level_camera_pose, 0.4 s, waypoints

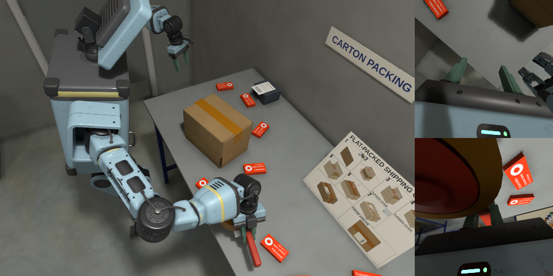R 167 956 365, 11 89 -45, 97 0 23, 22. L -109 837 1209, 18 98 -11, -52 0 -85, 70. Base. Camera 1066, 2 76 65, 100 -2 0
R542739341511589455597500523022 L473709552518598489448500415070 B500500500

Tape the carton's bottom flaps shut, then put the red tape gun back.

R542739341510589456597500523000 B514444561
